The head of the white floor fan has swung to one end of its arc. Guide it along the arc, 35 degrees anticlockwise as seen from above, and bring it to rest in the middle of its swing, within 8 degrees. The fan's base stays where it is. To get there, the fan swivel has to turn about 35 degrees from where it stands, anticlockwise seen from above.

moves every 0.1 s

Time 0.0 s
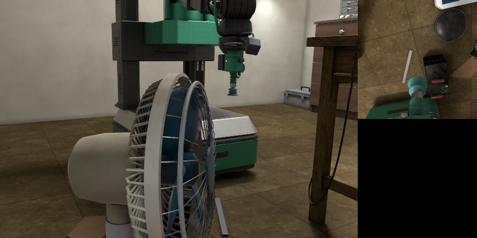C511 R526521433500600500411500455040e523467457

hold
R495499498
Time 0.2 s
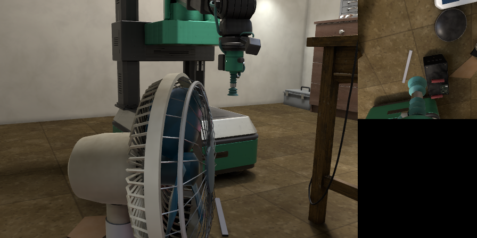C511 R526521433500600500411500455040e523467457

R488496494
R478493489
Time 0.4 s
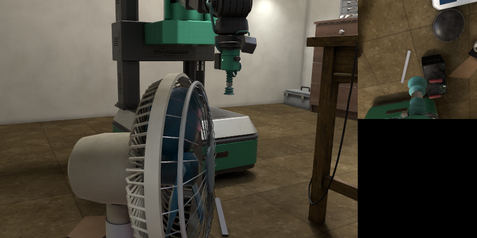C511 R524520432500600500411500455040e521467456

R470490483500500499500
R462488477
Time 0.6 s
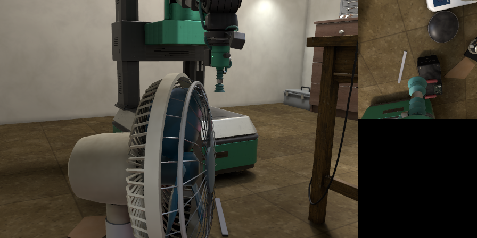C511 R516518428501600500411501455040e516465453

R455486472500500499500
R452486469
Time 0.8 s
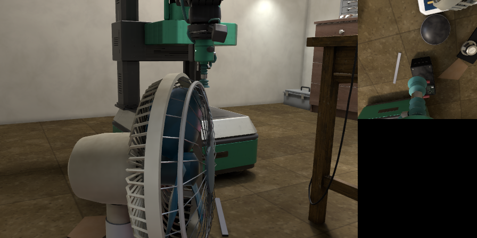C511 R507515422502600500411502455040e508463448

R452487466499500499500
R454489463499500499500
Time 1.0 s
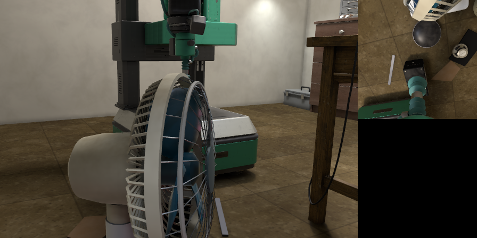C511 R500513416502600500411502455040e499461441

R455491461
R457493459500500499500
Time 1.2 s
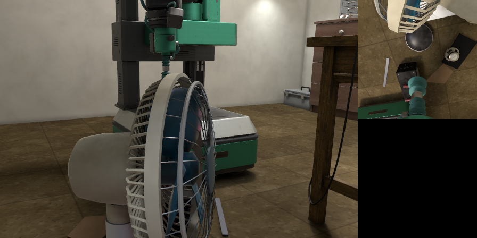C511 R488511406503600500411502455040e491459433

R459494457
R460498455499500499500
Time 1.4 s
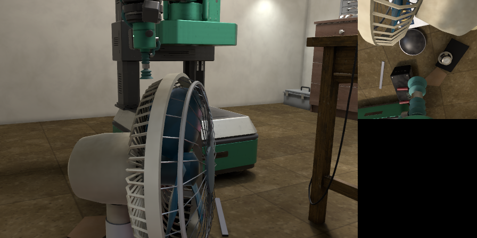C511 R482510399504600500411503455040e483458424

R463502454499500499500
R467506456
